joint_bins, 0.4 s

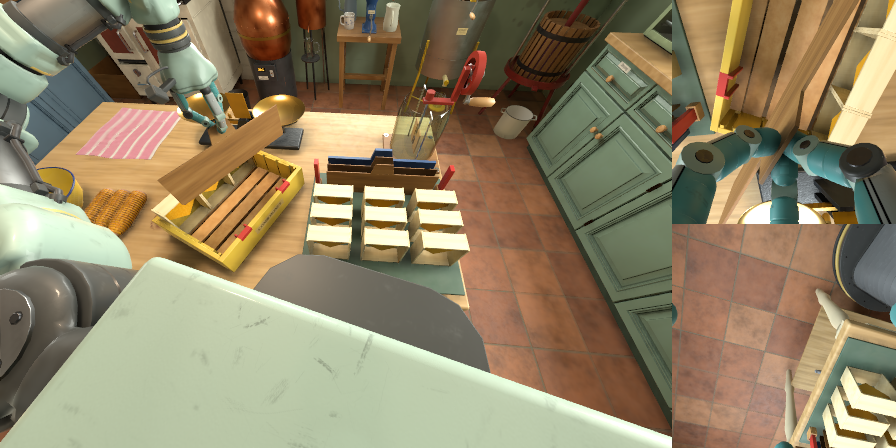R joints 130 87 -96 119 -145 164 52, 290 -460 1138, 0 0 -100, 0 100 0, 142, tips 0 -82 147, 71 41 147, -71 41 147. L joints 102 70 -85 103 -128 132 114, 429 414 1082, -1 -3 -100, -61 80 -2, 0, tips 0 6 146, 9 -6 147, -6 -3 146. Torso joints 383. Base. Head 18 59. Camera 87 20 1401, 49 16 -86, 31 -95 0

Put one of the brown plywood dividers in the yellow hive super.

128 128 128 128 128 128 128 255 128 128 128 128 128 128 128 128 128 119 148 128 119 125 118 127 12 128 128 128 128 128 128 128 128 128 128 128 128 128 128 128
